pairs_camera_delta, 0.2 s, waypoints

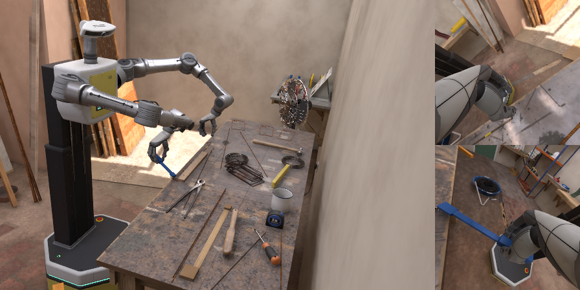R -296 75 1837, 1 94 35, -84 20 -51, 19, tips 17 38 133, 26 72 137, 6 72 137, -11 72 131. L -55 -68 2172, 6 93 35, 94 7 -35, 32, tips 15 -27 134, 25 -74 136, 7 -75 135, -11 -75 131. Base. Camera 865, 9 -91 -41

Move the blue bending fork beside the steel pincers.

R: position x=-16 y=+1 z=-10 rotation rx=+0.5 ry=-5.5 rz=-2.4 grip=-15 thumb thumb_x=+2 thumb_y=+19 thumb_z=-7 index index_x=-2 index_y=-15 index_z=-4 middle middle_x=+0 middle_y=-10 middle_z=-3 ring ring_x=+0 ring_y=-3 ring_z=-1 | L: position x=+0 y=+0 z=+0 thumb thumb_x=+0 thumb_y=+0 thumb_z=+0 index index_x=+0 index_y=+1 index_z=+0 middle middle_x=+0 middle_y=+1 middle_z=+0 ring ring_x=+0 ring_y=+1 ring_z=+0 | base forward=+0 left=+0 turn_left=+0.0
